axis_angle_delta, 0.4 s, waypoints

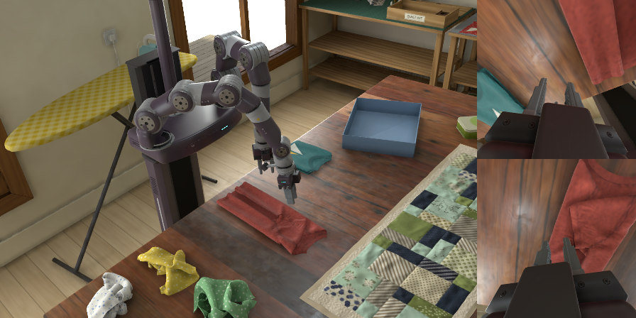R 487 71 77, 15 4 -99, 42 -91 3, 26. L 283 159 69, -1 5 -100, -67 -74 -3, 37. Base. Camera 1377 -995 1214, -61 56 -56, 72 69 -9

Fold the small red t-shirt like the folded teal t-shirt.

right position: 0.0 0.0 0.0; rotation: 0.25 -0.94 -0.21 0.3
left position: -1.4 -2.8 -0.4; rotation: -0.04 0.01 -1.00 33.2
base: 0.0 0.0 0.0
